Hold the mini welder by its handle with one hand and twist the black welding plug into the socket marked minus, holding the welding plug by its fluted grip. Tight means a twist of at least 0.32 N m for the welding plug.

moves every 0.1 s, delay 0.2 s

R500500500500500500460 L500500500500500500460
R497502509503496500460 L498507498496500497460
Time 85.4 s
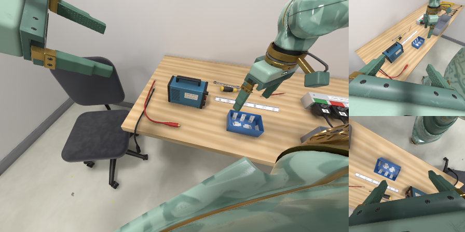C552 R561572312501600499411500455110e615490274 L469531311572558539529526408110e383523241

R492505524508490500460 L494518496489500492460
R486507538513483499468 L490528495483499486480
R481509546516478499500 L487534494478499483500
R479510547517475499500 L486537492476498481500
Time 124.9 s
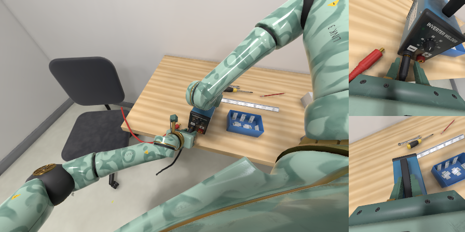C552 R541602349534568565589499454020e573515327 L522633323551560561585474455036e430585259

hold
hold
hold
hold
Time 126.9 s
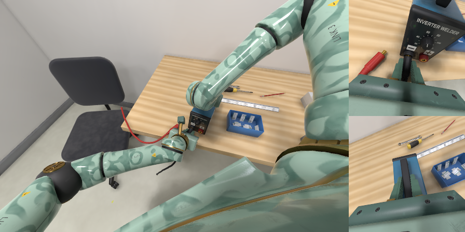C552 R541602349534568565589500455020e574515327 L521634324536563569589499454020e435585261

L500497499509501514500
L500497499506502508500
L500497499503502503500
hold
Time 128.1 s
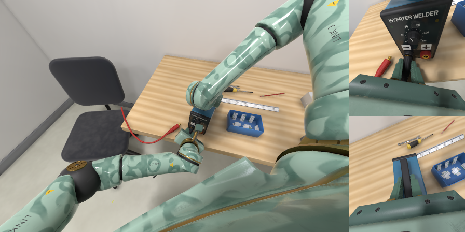C552 R541602349534568565589500454020e573515327 L520634324509556583578547460020e448586261

hold
hold
hold
hold
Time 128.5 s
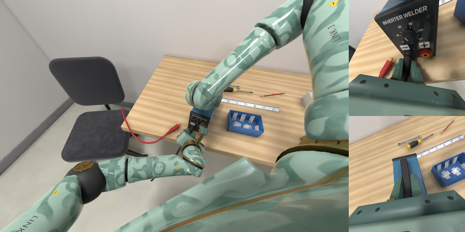C552 R541602349534568565589499454020e573515327 L520634324506553585575553461020e449586261

hold
hold
hold
hold
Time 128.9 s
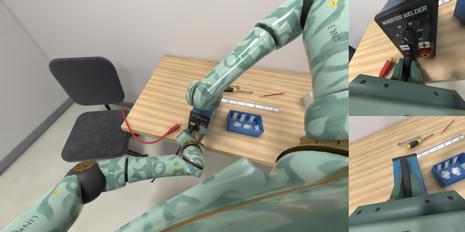C552 R541602349534568565589499454020e573515327 L520634324506553585575553461020e449586261

L500497499501501501500
L500497499502501504500
L500497499504500508500
L500497499505500509500
L500497499505500510500
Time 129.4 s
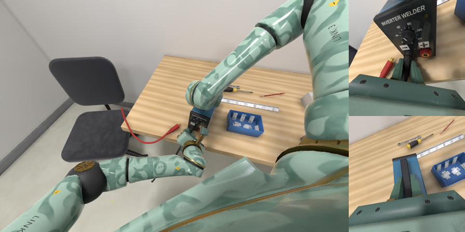C552 R541602349534568565589500454020e573515327 L520633324504552585573557462020e449586261

L500497499505501510500
L499499499505501508500
L499499499504500505500e504504496
hold
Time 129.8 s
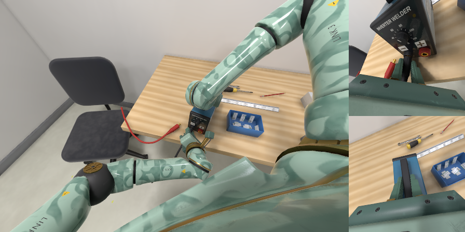C552 R541602349534568565589499454020e573515327 L520633324497547588564569466020e454587261

hold
hold
hold
hold
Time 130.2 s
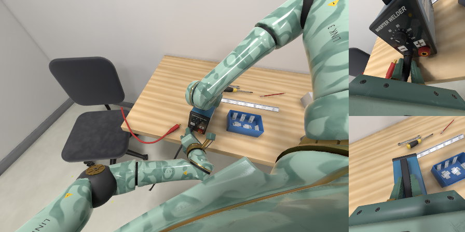C552 R541602349534568565589499454020e573515327 L520633324495545589562571467020e455588260

hold
hold
hold
hold
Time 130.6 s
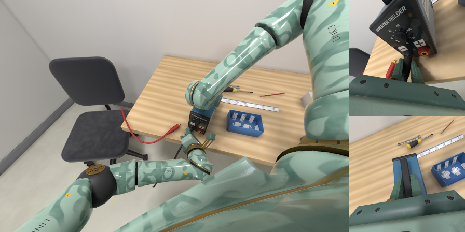C552 R541602349534568565589499454020e573515327 L520633324495545589562571467020e455588260

hold
hold
hold
hold
